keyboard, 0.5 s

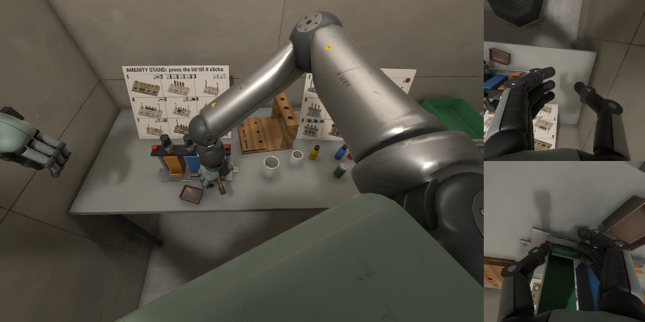R -94 628 364, -6 97 23, -91 4 -41, 44, tips 0 -32 145, 23 29 146, 0 29 146, -23 30 147. L -470 385 257, -1 100 0, -100 -1 -3, 30, tips 0 25 145, 23 -23 147, 0 -23 147, -23 -23 147. Base. Head -26 55. Camera 668, 0 82 57, 100 0 0

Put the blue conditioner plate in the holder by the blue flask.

R> d7 r26 s22 k1 e2 j1 z3 thumb 0 -1 0 index 0 2 0 middle 0 2 0 ring 0 1 1 L> x1
